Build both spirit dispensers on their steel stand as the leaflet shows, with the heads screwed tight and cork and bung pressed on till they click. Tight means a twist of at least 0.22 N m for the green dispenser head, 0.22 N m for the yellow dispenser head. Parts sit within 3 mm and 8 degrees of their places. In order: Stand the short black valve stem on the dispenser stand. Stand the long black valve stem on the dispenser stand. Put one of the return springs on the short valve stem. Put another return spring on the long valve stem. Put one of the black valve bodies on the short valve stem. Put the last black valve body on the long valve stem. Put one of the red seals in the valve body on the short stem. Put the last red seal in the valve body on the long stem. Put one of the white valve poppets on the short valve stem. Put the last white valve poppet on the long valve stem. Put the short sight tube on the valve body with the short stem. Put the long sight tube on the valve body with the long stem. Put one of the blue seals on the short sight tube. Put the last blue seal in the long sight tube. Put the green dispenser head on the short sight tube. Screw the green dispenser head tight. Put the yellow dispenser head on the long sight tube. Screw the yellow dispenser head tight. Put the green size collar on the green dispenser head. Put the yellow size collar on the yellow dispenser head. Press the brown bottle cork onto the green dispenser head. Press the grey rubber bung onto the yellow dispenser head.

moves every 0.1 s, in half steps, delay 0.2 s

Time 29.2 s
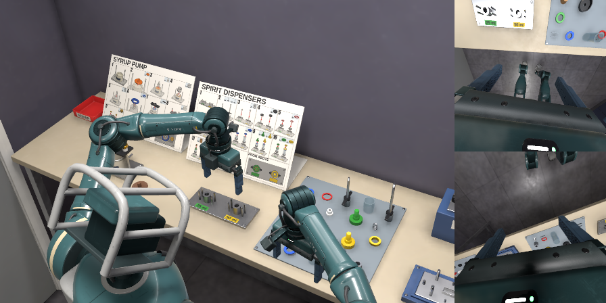C538 R524758461500600500425500566110e547716390 L479757536500600500574500433110e405711542

hold
B502502501
B507506504
B513512507
B520519511
B525524514
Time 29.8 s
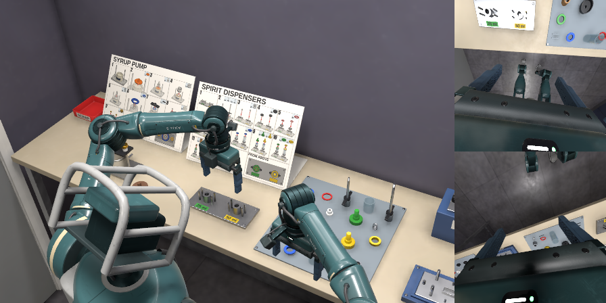C538 R524758464500600501425500566110e548716392 L478756539500600500575500434110e404711544

B530528516
B533532518
B536534520
B537535521
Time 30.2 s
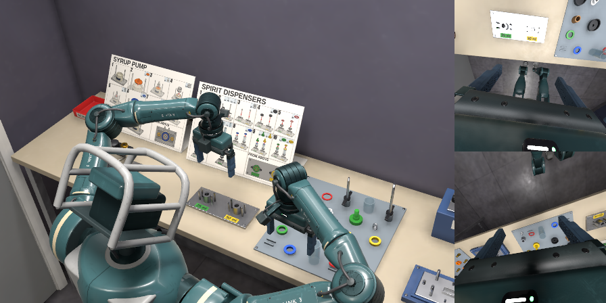C538 R521758484500600501422500562110e548716412 L473756557500600500578500437110e399711557

B537535520
B535534519
B533532518
B530529517
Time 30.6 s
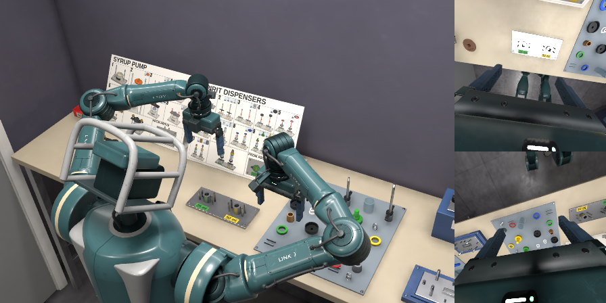C538 R516758513500600500418500558110e548716442 L463757583500600500582500442110e390711577

B525524514
B519518511
B513513508
B507507504
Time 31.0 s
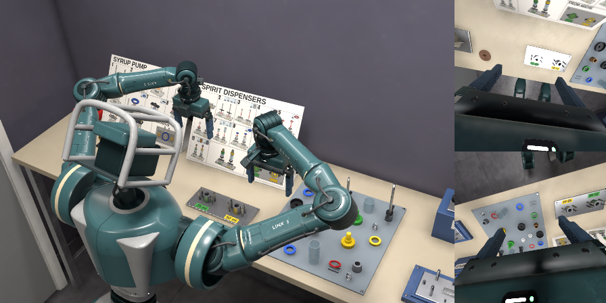C538 R511758535500600500416500554110e546716466 L455757602500600500584500446110e382711594

hold
hold
hold
hold
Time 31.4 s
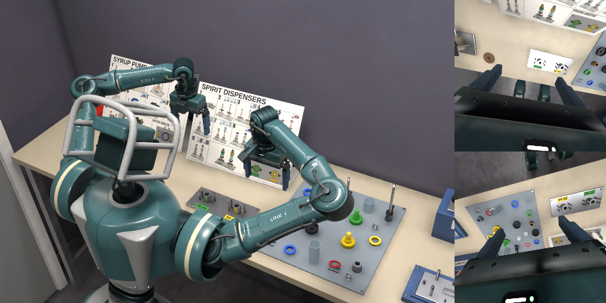C538 R510758539500600500415500553110e546716473 L453757606500600500585500447110e379711598

hold
R500500500500540500460 L488502508
R500500500500580500460 L475506515
R500500500500594500460e493484493 L458510524
